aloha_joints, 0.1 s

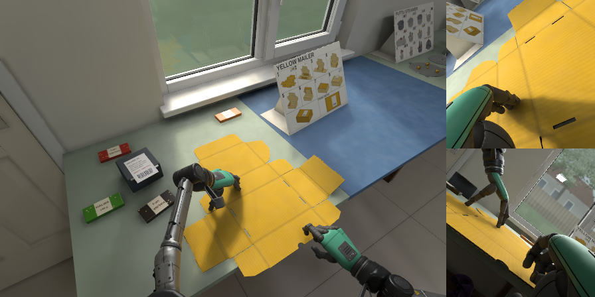R joints 4 28 -57 127 -60 -49 68, 400 25 -5, 65 19 -74, 71 22 67, 22, tips 16 21 107, 17 73 108, 6 44 74, -10 40 67, -22 39 60. L joints 83 48 -77 72 109 -59 -57, 614 209 15, 2 -2 -100, -34 94 -3, 96, tips 15 13 123, 21 -106 124, 4 -106 126, -13 -107 122, -28 -104 102. Torso joints 167. Base. Camera 200 355 679, 67 -23 -70, -34 -94 -2
[1.440, 0.838, -1.340, 1.261, 1.908, -1.027, -1.002, 1.00, 0.015, 0.013, 0.123, 0.021, -0.106, 0.124, 0.004, -0.106, 0.126, -0.013, -0.107, 0.122, -0.028, -0.104, 0.102, 0.070, 0.488, -0.989, 2.220, -1.049, -0.856, 1.185, 0.23, 0.016, 0.021, 0.107, 0.017, 0.073, 0.108, 0.006, 0.044, 0.074, -0.010, 0.040, 0.067, -0.022, 0.039, 0.060, 0.167, 0.000, 0.000, 0.000]

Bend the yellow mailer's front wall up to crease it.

[1.443, 0.820, -1.358, 1.240, 1.887, -1.033, -0.987, 1.00, 0.016, 0.011, 0.124, 0.021, -0.106, 0.124, 0.002, -0.107, 0.127, -0.013, -0.107, 0.122, -0.028, -0.104, 0.102, 0.118, 0.461, -0.967, 2.183, -0.985, -0.841, 1.154, 0.23, 0.016, 0.021, 0.107, 0.017, 0.073, 0.108, 0.006, 0.044, 0.074, -0.009, 0.040, 0.066, -0.021, 0.039, 0.060, 0.167, 0.000, 0.000, 0.000]
